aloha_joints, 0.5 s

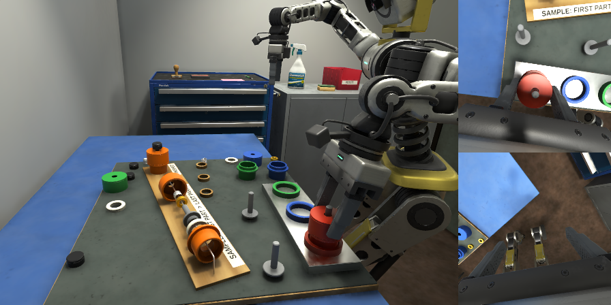R joints 137 38 -123 110 -56 79 -122, 390 -159 1044, 0 0 -100, 0 -100 0, 110. L joints 96 137 -98 134 79 -76 20, 183 495 901, 24 11 -96, 38 -92 -1, 56. Torso joints 372. Base. Camera 218 941 1170, 27 -89 -35, -95 -30 3
[1.677, 2.390, -1.710, 2.333, 1.373, -1.330, 0.348, 0.51, 2.386, 0.656, -2.141, 1.914, -0.983, 1.378, -2.126, 1.00, 0.372, 0.000, 0.000, 0.000]

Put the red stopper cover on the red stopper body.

[1.665, 2.380, -1.703, 2.323, 1.396, -1.343, 0.346, 0.64, 2.389, 0.654, -2.138, 1.911, -0.979, 1.383, -2.127, 1.00, 0.370, 0.000, 0.000, 0.000]
